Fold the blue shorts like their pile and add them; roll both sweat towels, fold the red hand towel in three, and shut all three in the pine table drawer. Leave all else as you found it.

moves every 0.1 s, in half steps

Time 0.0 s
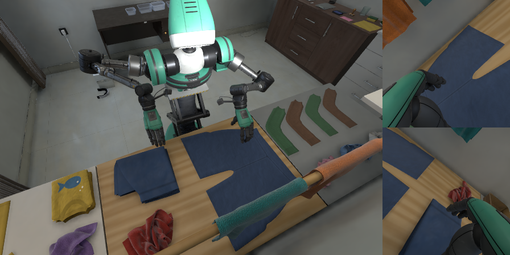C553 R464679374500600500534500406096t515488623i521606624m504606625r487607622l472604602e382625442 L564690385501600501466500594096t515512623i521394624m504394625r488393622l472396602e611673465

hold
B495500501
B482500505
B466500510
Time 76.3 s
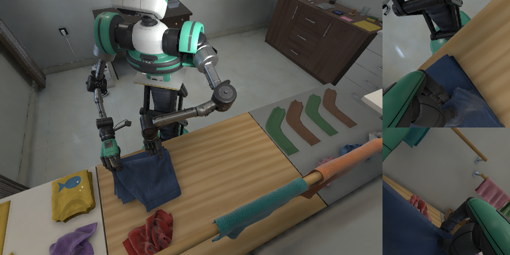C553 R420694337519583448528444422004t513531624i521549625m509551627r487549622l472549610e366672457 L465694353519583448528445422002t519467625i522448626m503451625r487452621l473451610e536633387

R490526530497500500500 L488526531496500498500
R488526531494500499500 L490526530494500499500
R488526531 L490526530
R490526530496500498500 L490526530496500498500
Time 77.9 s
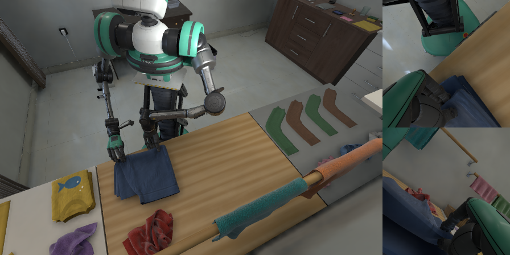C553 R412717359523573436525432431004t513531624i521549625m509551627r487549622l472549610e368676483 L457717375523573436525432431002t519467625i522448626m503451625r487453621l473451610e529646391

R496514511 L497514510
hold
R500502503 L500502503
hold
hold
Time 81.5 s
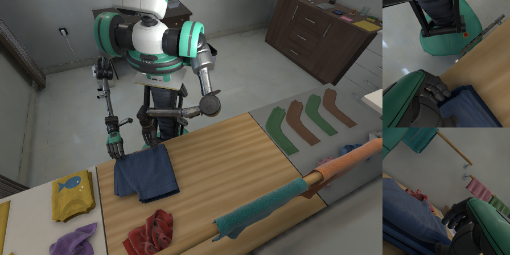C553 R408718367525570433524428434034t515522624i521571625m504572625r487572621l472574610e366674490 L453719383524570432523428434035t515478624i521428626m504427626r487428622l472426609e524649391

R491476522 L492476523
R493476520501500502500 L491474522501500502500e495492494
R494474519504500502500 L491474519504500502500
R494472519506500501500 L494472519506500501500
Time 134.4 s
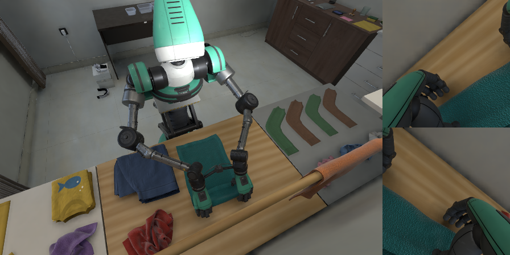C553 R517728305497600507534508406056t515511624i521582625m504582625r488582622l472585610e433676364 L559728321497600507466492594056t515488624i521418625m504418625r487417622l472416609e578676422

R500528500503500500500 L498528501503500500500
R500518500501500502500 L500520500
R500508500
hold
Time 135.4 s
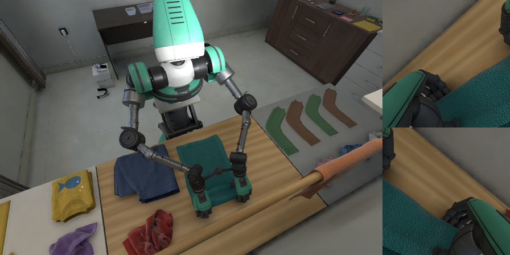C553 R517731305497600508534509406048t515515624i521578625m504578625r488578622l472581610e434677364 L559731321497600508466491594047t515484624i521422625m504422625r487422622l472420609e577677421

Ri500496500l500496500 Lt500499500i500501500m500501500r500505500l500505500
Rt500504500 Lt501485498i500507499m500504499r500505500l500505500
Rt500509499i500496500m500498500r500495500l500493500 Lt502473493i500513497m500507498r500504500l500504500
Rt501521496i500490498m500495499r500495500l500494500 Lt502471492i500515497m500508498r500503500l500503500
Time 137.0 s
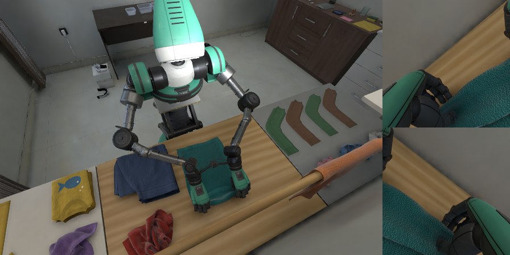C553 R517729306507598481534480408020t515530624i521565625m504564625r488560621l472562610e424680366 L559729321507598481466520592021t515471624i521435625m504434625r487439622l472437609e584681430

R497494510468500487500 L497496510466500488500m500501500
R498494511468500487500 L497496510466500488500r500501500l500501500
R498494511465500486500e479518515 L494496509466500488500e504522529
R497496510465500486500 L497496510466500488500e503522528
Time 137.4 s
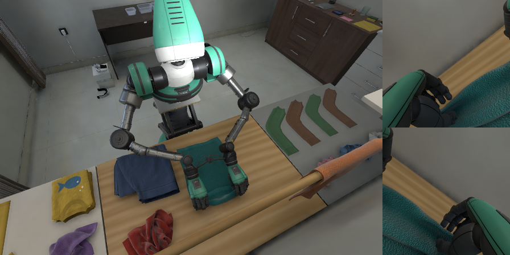C553 R516728307515589458530455416020t516529624i521565625m504564625r488560621l472562610e419684369 L559728322516589458469545584021t515471624i521436625m504435625r487440622l472438609e586686437

R497496510466498488500 L497496510466500488500e499526526
R497498510466500488500 L497498510466498488500t500502500i500498500m500498500r500493500l500493500e495530526
R498498511466500488500 L497498510466498488500t500508500i500492500m500493500r500491500l500488500e492528523
R498498511472500489500 L497498510470500490500t500509500i500491500m500491500r500486500l500487500
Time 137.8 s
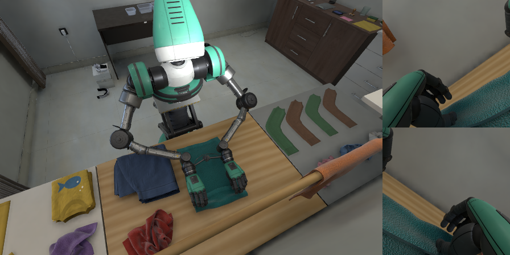C553 R516726308522575437526434430021t516529624i521565625m504564625r488560621l472562610e417689373 L558727323523575438474567570025t515473624i521433625m504433625r487435622l472433609e585692442

R499498506485500493500 Ll500491500
Rt499494500i500507500m500507500r500510500l500509500 Lm500497500
Rt499491500i500509500m500510500 Lt500503500
Rr500510500l500510500
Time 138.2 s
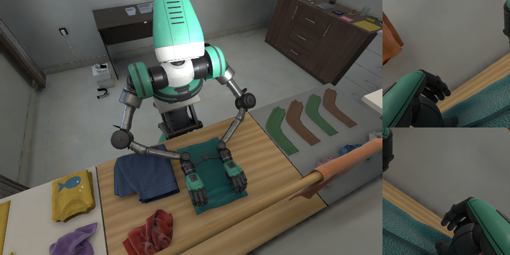C553 R516726308524570433524428434030t515524624i521570625m504570625r488567621l472568610e416690374 L558726324525569432476572565038t515479624i521426625m504426625r487425622l472424609e585693443

Rr500508500l501508499
Lt499503501
Rt501495501i500503500m500502500r500505500l500506500 L500498500t499507501i500496500m500497500r500497500l500496500
R500496497507500502500t501488501i500508500m500508500r500509500l500508500 L500496497507500502500t499513500i500491500m500491500r500491500l500491500
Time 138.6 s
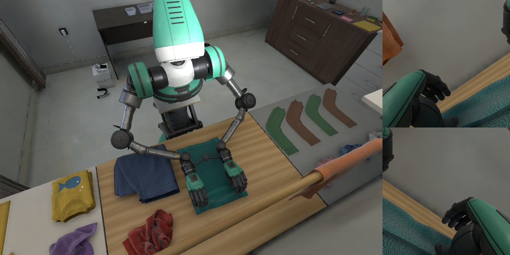C553 R516726308524570433524428434038t515521624i521574625m504574625r488575621l473577609e416690374 L558726324525569432476572565040t515480625i521426625m504426625r487425622l472423609e585693443

R502494496514500505500t501480500i500513500m500513500r500513500l500513500 L501494494514500505500t500519499i500487500m500487500r500487500l500487500
R502492493520500507500t501479499 L504492492520500507500t500520499
R502492493527500510500t500481499 L503494490527500510500t500517499
R501494492528500511500t500484499 L502494489530500510500t500514499
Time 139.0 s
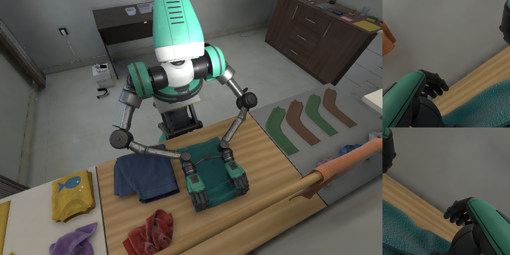C553 R516725307521580443527440425065t516506624i521586625m503587625r488587621l472589609e417687372 L558725322521579443472561574067t515495624i521413625m504413625r487412622l472410609e586690441

R503496490528500511500 L502496489530500510500
R503498490528500511500 L503496488530502510500t501506499
R503496490530500510500t499496499 L503496488528502511500t501502499e501466472
R504496489530500510500t499500499 L504494489528500511500t500499500
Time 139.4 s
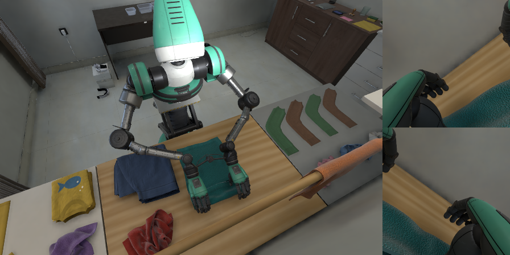C553 R517725306514591462531459414075t516496623i521587625m503587625r488588621l472590609e420683369 L559725320514591461469541586075t515503623i521413625m504413625r487412622l472410609e586684435

R504496489528500511500t499503500 L503496490530500510500t500494501
R504500489528500511500t500508501e525474484 L503500490530500510500t500492501
R503502488530500510500t500508501 L502502489528500511500t500492501
R502504489530500510500 L503504490528500511500
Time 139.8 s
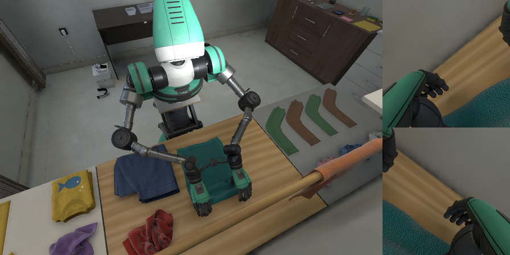C553 R517725304506598482533481408069t515503624i521587625m503587625r488588621l472590609e425678365 L559725319507598482466519592068t515496624i521413625m504413625r487412622l472410609e584679428

R502506493527500510500 L502506493528500511500
R504510495524500509500 L501510494527500510500
R502514496522500509500t500501500 L500516497523500508500
R500516497518500507500 L500516497516500505500
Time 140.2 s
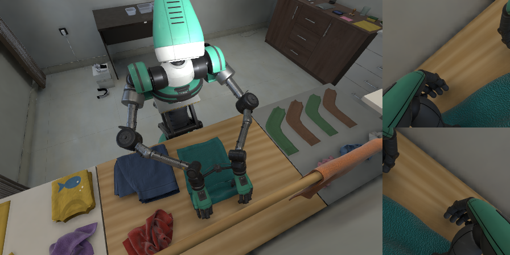C553 R518728304499600502534502406066t515506624i521587625m503587625r488588621l472590609e432676364 L559728319499600502466498594066t515494625i521413625m504413625r487412622l472410609e578676422

R500512500511500504500 L502514499511500504500
R500506500
hold
R500500500500500500500
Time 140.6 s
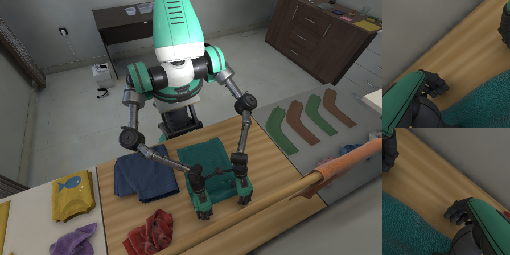C553 R518729304498600507534507406066t515506624i521587625m503587625r488588621l472590609e434676364 L559730319497600507466493594066t515494625i521413625m504413625r487412622l472410609e576676420

hold
hold
hold
R498502501 L498502501
R498504501 L498504501
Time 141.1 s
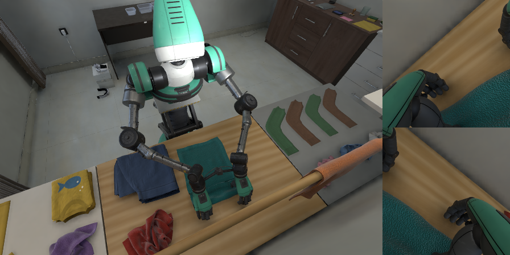C553 R517730304497600507534507406066t515506624i521587625m503587625r488588621l472590609e434676364 L559730319497600506466493594066t515494625i521413625m504413625r487412622l472410609e577676420

R500504500 L500506500
R500504500 L500506500
R500506500 L500506500
R498506501 L500504503
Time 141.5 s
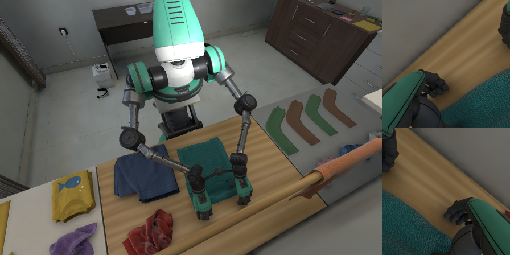C553 R517731304497600507534507406066t515506624i521587625m503587625r488588621l472590609e434677364 L559731318497600506466493594066t515494625i521413625m504413625r487412622l472410609e576676420

R500506503 L500504503
L501506502
R500506500m501500501
R500506500t500500501 L500504500
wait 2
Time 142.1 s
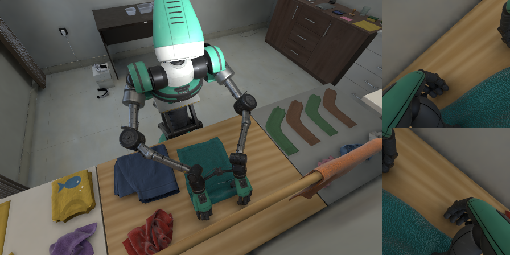C553 R517731304498600506534506406066t515506625i521587625m504587625r488588621l472590609e434677364 L559732319497600506466493594066t515493625i521413625m504413625r487412622l472410609e576677421

Rt500503500i500496500m500497500r500496500l500496500 Lt500498500i500504500m500503500r500503500l500504500
Ri500494500m500495500r500495500l500494500 Lt500496500i500505500m500505500r500505500l500505500
Ri500494500r500495500 Li500505500l500505500
Rt500503499i500494500m500495500r500495500l500495500 Lt500496500i500505500m500505500r500505500l500505500
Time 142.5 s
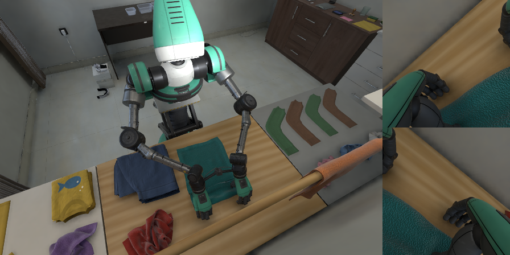C553 R517731304498600506534507406060t515507625i521581625m504584625r488583621l473583609e434677364 L559732319497600506466493594060t515492624i521417625m504417625r487416622l472416609e576677421

Rt500504500i500495500m500495500r500495500l500495500 Lt500495500i500505500m500505500r500505500l500505500
Rt500505500i500495500m500495500r500495500l500495500 Li500505500m500505500r500505500l500505500
Rt500506500i500495500m500495500r500495500l500495500 Lt500495500i500505500m500505500r500505500l500505500
Ri500496500m500495500r500495500l500495500 Lt500495500i500505500m500505500r500505500l500505500
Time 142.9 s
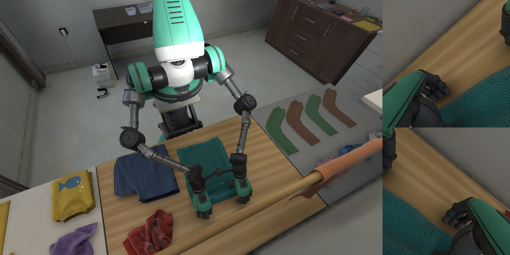C553 R517731304498600507534507406052t515509624i521575625m504578625r488576621l472577609e435677364 L559732319497600506466493594052t515490624i521423625m504423625r487423622l472422609e576677421

Rt500506500i500496500m500495500r500495500l500495500 Lt500495500i500505500m500504500r500505500l500505500
Rt500506500i500496500m500495500r500495500l500495500 Lt500495500i500505500m500504500r500506500l500505500
Rt500506500i500496500m500495500r500495500l500495500 Lt500494500i500505500m500504500r500506500l500505500
Rt500506500i500496500m500495500r500495500l500495500 Li500505500m500504500r500506500l500505500
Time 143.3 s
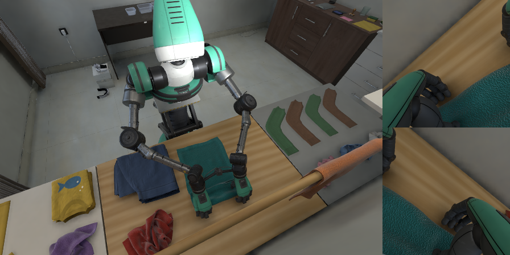C553 R517731304498600507534507406044t515512624i521570625m504572625r488570621l472571609e435677364 L559732319497600507466493594043t515487624i521429625m504428625r487430622l472429609e576677421

Rt500506500i500496500m500496500r500495500l500495500 Lt500494500i500505500m500504500r500506500l500505500
Rt500507500i500496500m500496500r500496500l500495500 Lt500494500i500505500m500504500r500506500l500505500
Ri500496500m500496500r500496500l500495500 Lt500493500i500505500m500504500r500506500l500505500
Rt501507500i500496500m500496500r500496500l500495500 Lt500493500i500505500m500504500r500506500l500505500
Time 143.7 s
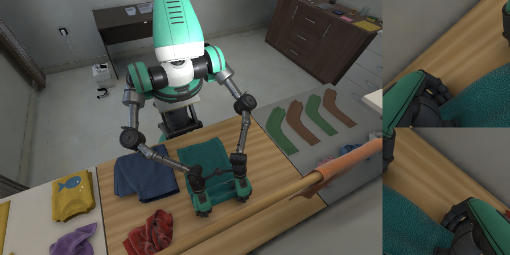C553 R517731304498600507534507406037t514515624i521566625m504568625r488566621l472565609e435677364 L559732319497600507466493594035t514484625i521435625m504433625r487436622l472434609e576677421

Rt501507500i500496500m500496500r500496500l500495500 Lt501493500i500505500m500504500r500506500l500505500
Rt501507500i500496500m500496500r500496500l500495500 Lt501492500i500505500m500504500r500506500l500505500
Rt501508500i500496500m500496500r500496500l500495500 L502506499t501492500i500505500m500504501r500506500l500505500
Rt500508500i500496500m500495500r500495500l500495500 Lt500491500i500506500m500504501r500506499l500505500
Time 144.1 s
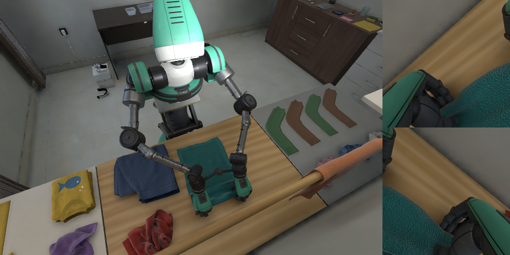C553 R517731304498600507534507406027t515519625i521561625m504562625r488560621l472558609e435677364 L559732319497600507466493594024t515479625i521441626m504438626r487444622l472441609e576677421

Rt500509499i500496500m500495500r500495500l500495500 Lt500491499i500506500m500505500r500506499l500505500
Rt500504499i500495500m500495500r500495500l501495500 Lt500496499i500506499m500506499r500506500l500505500
Ri500495500m500495500r500495500l501495500 Li500507499m500506499r500505500l500505500
R499508498i500495500m500495500r500495500l500495500 Li500506499m500505500r500505500l500506500
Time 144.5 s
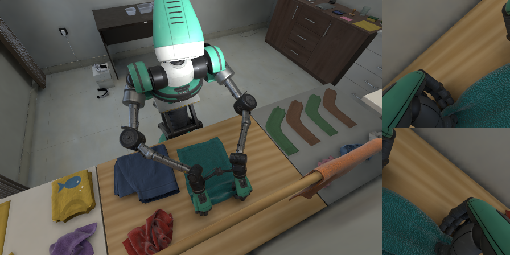C553 R517731304498600507534507406019t514521624i521556626m504556625r488554622l473552609e435677364 L559732319497600507466493594016t515477625i521447626m504445625r487451622l472447609e576677421

Ri500495500m500495500r500495500l500496500 Li500505499m500505500
Ri500494500m500495500r500495500 Li500505499m500505500
Ri500494499m500495500r500495500 Lm500505500
Ri500494498m500494499 Lm500506500
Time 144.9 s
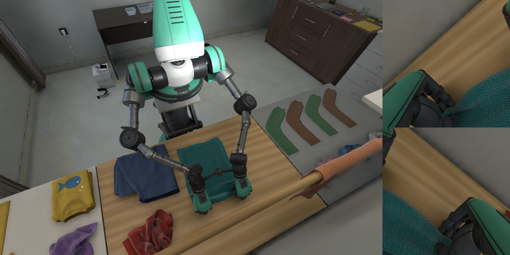C553 R517731304498600507534507406014t514521624i521551626m504551626r488548622l472549609e435677364 L559732319497600506466493594012t515477625i521451625m504450626r487453622l472451609e576677421

Rt501506500i500497499m500499499 Lt501485498i499504499m501503499
Rt502520497i499492497m500496498 Lt502471492i498511495m501506496
Rt503533491i498486494m501494496 L500508500t504459485i498517491m501509494
Rt504539485i497481491m501490495 L502508499t505461484i498519491
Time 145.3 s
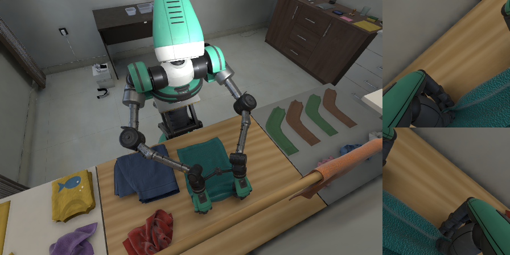C553 R517731305498600507534507406004t516530624i521549625m504549625r488547622l472549609e435677364 L559732319497600506466493594002t513468623i520451625m503451625r487453622l472451609e576677421

Rt504535485i497480490m501489495
Rt504534485i498479489 Li498520490m502511495
Rt503534485m502489495 Lt506465485i498520490
Rt503535485 Lt506465484m502512494
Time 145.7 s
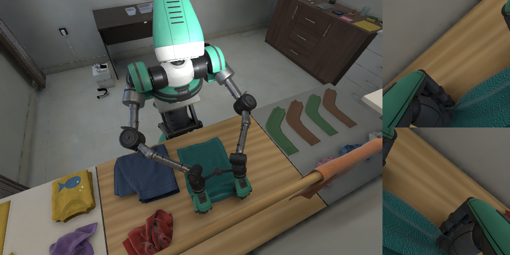C553 R517731304498600507534507406002t516531624i521549625m502547625r488547622l472549609e434677364 L559732319497600506466493594001t513467624i521452625m503451626r487453622l472451609e576677420

Lt506464484
hold
hold
hold
R498504501494500499500 L502502503496500498500
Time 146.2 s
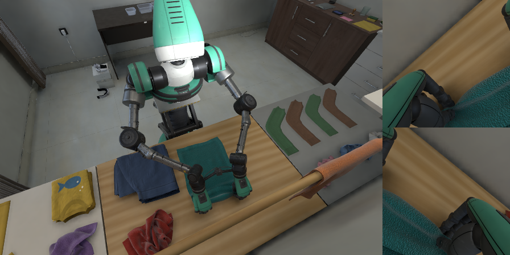C553 R518731304498600507534507406002t516531624i521550625m502547625r488547622l472549609e434677364 L559732319497600506466493594000t514467624i521452625m508451626r487453622l472451609e576677421

R496500505489500496500 L502498506489500496500
R494494509482500493500 L500492510482500493500
R492490513477500492500 L499486516477498489500
R492486516474500492500 L496486518474498489500m497512493
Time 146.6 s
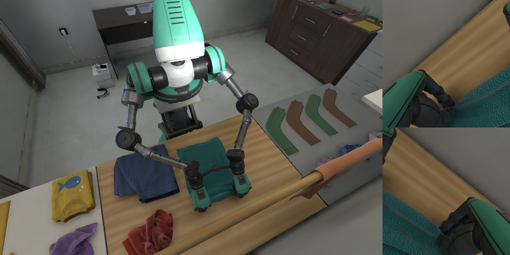C553 R517729305502600495535494406002t516532624i521551626m502547625r488547622l472549609e428678365 L559730320502600495465506594000t514466624i521452625m508451626r487453622l472451609e581679425

R491486519473502490500 L496486518473500490500
R493486518474502489500 L496486518474500492500
R493488518474500489500 L496486518474500492500
R493488518476500491500 L494488519476500491500
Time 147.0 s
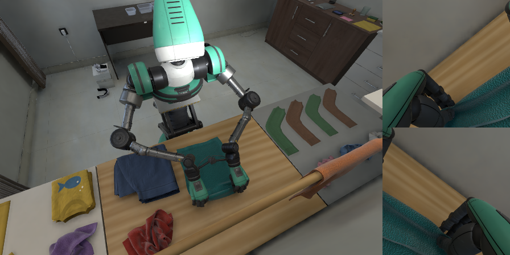C553 R516726308509597475533474409001t516533623i521551626m502548626r488547622l472549609e421681367 L558727323509597476466526591000t513466624i521451625m504451627r487453622l472451609e586682433

R491490519476500491500 L494490519474500489500
R491492519473500490500e474510512 L494492519474500489500e513514528
R493498520473500490500 L493496520474500492500e510514527
R493500520476500491500 L494500519474500492500
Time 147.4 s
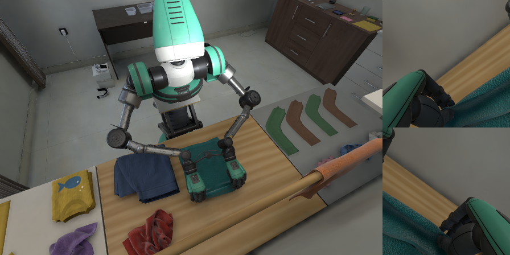C553 R514724312515589457531455416001t516534623i521552626m502548626r488547622l472549609e416684370 L557724326516589458469545584000t513465624i521451625m504450627r487453622l472451609e588685439

R493504520476500491500 L494506519476500491500
R491508519474500492500 L493508520474500489500
R491510519473500490500 L493510520474500489500
R493510520476500491500 L493510520477500492500
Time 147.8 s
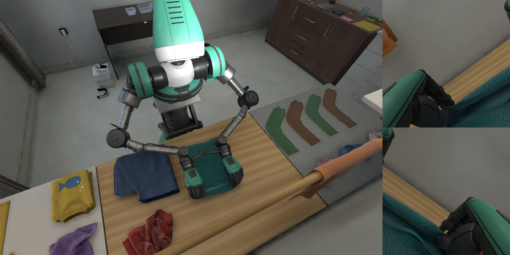C553 R513725315521579442527438426001t516534623i521552626m502548626r488547622l472549609e412688374 L555725330522579442473562574000t513465624i521451625m504450627r487453622l472451609e588691445

R494510519481500491500 L496510518480500493500
R495508514485500493500 L497510512484500495500
R496508508489500496500 L497508510489500496500
R498504504
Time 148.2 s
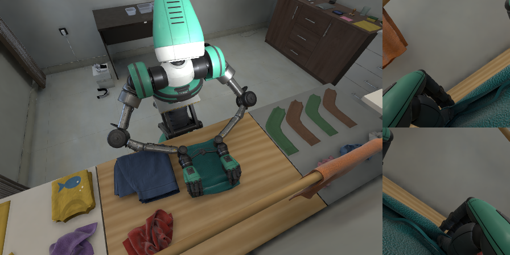C553 R512727318525570433524429434001t516534623i521552626m502548626r488547622l472549609e411691377 L555727333525570433476571566000t513465623i521451625m504450627r487453622l472451609e587694448

hold
L500500500
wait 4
Rt503530488i497477490m503490494r499502500l500501500 L500498500501500502500t506469486i498519490m501512493r500499500l500499500
R500498500504500502500t501515495i499493497m502501498r499511502l498509502 L502498499504500502500t504484494i500502498m500498497r499488502l497491502
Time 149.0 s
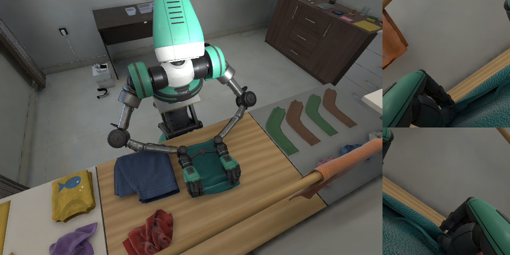C553 R512727318525570433524429434001t516534623i521553626m502549626r488547622l472549609e411692377 L554727333525570433476571566000t513465623i521450625m504450627r487452622l472451609e587694448

R500498500507500502500t499490501i500516500m500521501r498524502l497524502 L502498499506500501500t502510501i501480502m499481500r499473502l498475502
R500498500508500504500t498476501i499528500m500533500r500530501l500532500 L500498500507500502500t501526501i500470500m499469499r498467500l500467500
R498500501511500504500t498472501i499526499m501528500r500522499 L500498500512500506500t501531501i499474499m500471499r501476499
R498498501516500505500t499478500i499520498m502514498r502511498e499484488 L500498500518500507500t500521500i499481498m500484498r502489498e508484491
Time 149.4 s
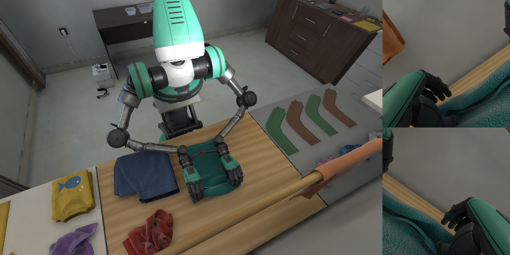C553 R512726318523574437526433430041t515521624i521576627m502578627r487576623l471579611e411690376 L555727333523575438474566570045t515483624i521424626m504422626r486421623l471419611e588693448

R500502503520500507500t500482499i500508498m502506498r501508498l501506499 L498498501520500507500t500509500i500492499m500494499r502495499l502495499
R498506501522500509500t500483499i500503499l501504499 L498502501520500507500i500497500m500499500r501498499
R498506501524500509500t500484499 L500502497523500508500t500505500
R498506501527500510500 L500502497527500510500
